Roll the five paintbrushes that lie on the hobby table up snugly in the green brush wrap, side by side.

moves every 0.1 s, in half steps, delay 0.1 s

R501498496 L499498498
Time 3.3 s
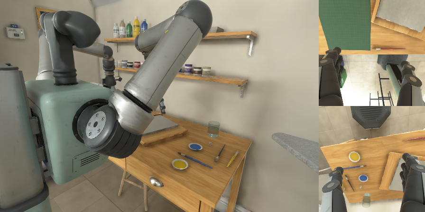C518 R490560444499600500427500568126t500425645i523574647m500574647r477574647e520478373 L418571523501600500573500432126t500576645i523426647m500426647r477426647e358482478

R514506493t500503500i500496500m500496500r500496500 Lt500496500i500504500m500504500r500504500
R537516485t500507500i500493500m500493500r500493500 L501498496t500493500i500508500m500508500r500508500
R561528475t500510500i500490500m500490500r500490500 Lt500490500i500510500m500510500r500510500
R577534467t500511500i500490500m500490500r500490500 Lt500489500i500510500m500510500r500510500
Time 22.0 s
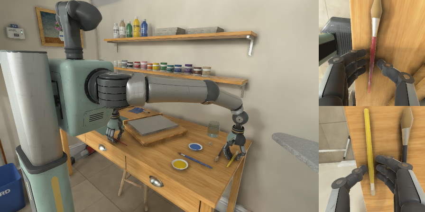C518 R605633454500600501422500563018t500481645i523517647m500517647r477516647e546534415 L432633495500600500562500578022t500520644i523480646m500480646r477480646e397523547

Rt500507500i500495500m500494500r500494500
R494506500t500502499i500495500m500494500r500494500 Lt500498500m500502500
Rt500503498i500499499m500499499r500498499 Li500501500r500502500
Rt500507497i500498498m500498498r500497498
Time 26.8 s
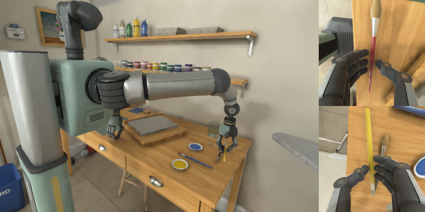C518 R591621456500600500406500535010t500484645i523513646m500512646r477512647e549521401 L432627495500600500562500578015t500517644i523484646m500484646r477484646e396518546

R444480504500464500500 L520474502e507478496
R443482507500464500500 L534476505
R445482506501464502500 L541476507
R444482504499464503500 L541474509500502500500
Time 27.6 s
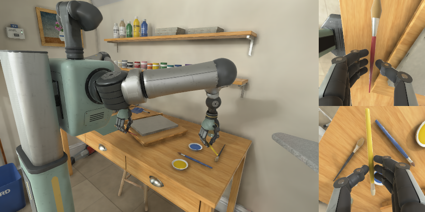C518 R567613458500600500402500480010t500484645i523513646m500512646r477512647e549512392 L448616498500600500563500578015t500517644i523484646m500484646r477484646e401509543

R442480505501464502500 L543476508499502498500
R447480506499464503500 L541478507
R447482506498464501500 L539478508
R449482507500464500500 L537480509
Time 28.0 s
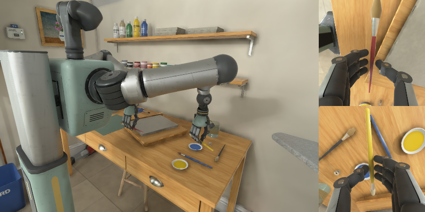C518 R555609459500600500412500453010t500484645i523513646m500512646r477512647e548510391 L457611499500600500564500577015t500517644i523484646m500484646r477484646e405507541

R447482506500464500500 L530482507500502500500
R447482506500464500500e495482510 L522486503
R449482505500466500500e494484515 L518488504
R455484505500470500500e496486512 L516490505
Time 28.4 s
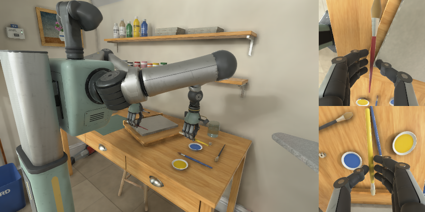C518 R544605460501600500428501431010t500484645i523513646m500512646r477512647e547506392 L464607501500600500564500577015t500517644i523484646m500484646r477484646e408505539

R472490503501482502500 L509494501
hold
R497498499 L497498499
hold
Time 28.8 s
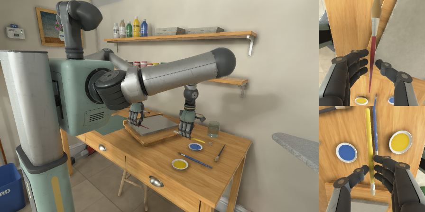C518 R540604461500600501436500423010t500484645i523513646m500512646r477512647e547504393 L466606501500600500564500577015t500517644i523484646m500484646r477484646e410504538

hold
hold
Rr500495498 L496500501
hold
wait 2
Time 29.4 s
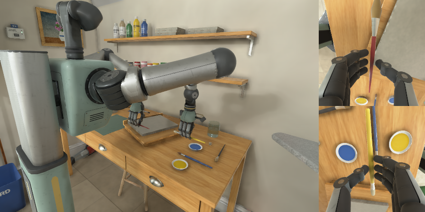C518 R540604461500600501436500423010t500484645i523513646m500512646r477511647e547504392 L466606501500600500564500577015t500517644i523484646m500484646r477484646e409504538

R497498499499500498500 B500502500
B500510500
L496498501 B500520500
B501531500
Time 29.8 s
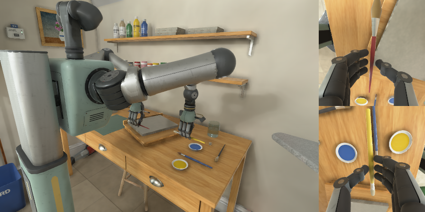C518 R539604461500600500436500423010t500484645i523513646m500512646r477511647e546504394 L465606502500600500564500577015t500517644i523484646m500484646r477484646e408504539

B501541500
B501549500
B501555499
B501560499
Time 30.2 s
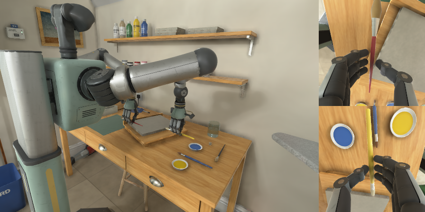C518 R525604473500600500436500423010t500484645i523513646m500512646r477511647e533504405 L452606514500600500564500577015t500517644i523484646m500484646r477484646e395504551

B501564500
B501565500
B501566500
B501564499
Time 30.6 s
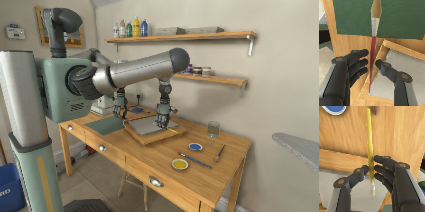C518 R505604491500600500436500423010t500484645i523513646m500512646r477511647e512504423 L431606532500600500564500577015t500517644i523484646m500484646r477484646e374504569

B501561499
B501556500
B501548500
B500541500
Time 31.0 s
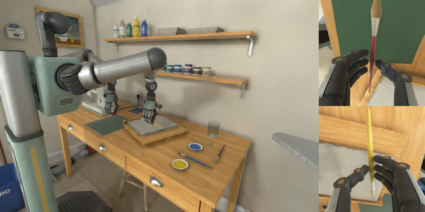C518 R484604509501600500436500424010t500484645i523513646m500512646r477511647e491504440 L410606550500600499564500576015t500517644i523484646m500484646r477484646e354504586

B500532500
B500522500
B501512500
hold
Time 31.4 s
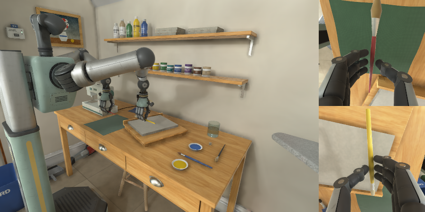C518 R472604519501600500436500424010t500484645i523513646m500512646r477511647e480504450 L399606559500600499564500576015t500517644i523484646m500484646r477484646e343504596

hold
hold
hold
hold
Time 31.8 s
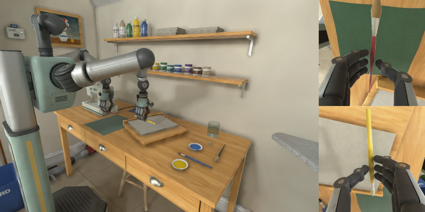C518 R473604519500600500436500424010t500484645i523513646m500512646r477511647e480504451 L399606560500600500564500576015t500517644i523484646m500484646r477484646e343504596

hold
hold
hold
hold
